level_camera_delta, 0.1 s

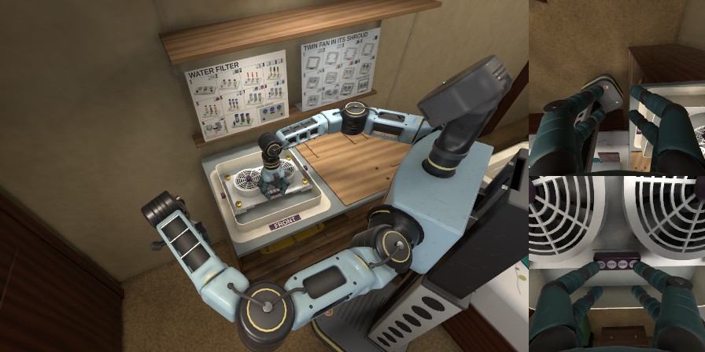R -5 744 635, 3 100 -7, 93 0 36, 41, tips 19 -29 131, 19 28 131, -19 28 131, -19 -28 131. L -213 650 339, 16 99 6, -33 0 94, 32, tips 19 24 131, 19 -24 131, -19 -24 131, -19 24 131. Base. Camera 828, -4 72 70, 100 6 0

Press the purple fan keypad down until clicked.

R500505500500499500499t500502500i500500500m500500500r500500500 L500500500500500500501t500500500i500500500m500500499r500500500 B500500500
